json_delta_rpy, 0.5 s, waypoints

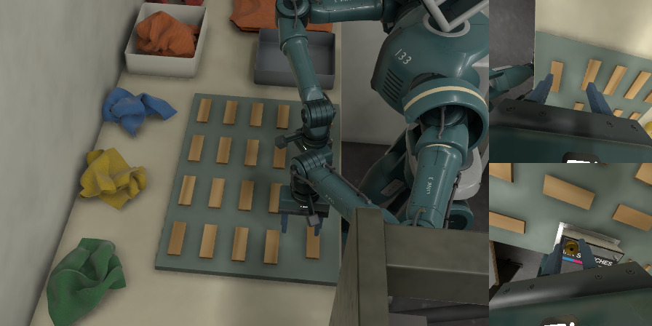R 295 88 95, 0 -1 -100, 46 -89 1, 32. L 325 288 124, 0 0 -100, 100 -7 0, 64. Base. Camera 439 1241 1334, 1 -69 -72, -100 -4 2

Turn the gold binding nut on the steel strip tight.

{"right": {"position": {"x": -0.3, "y": -0.2, "z": -0.1}, "rotation": {"roll": 0.2, "pitch": 0.5, "yaw": 68.5}}, "left": {"position": {"x": 0.0, "y": 0.0, "z": 0.2}}, "base": {"forward": -0.2, "left": 0.0, "turn_left": 0.0}}
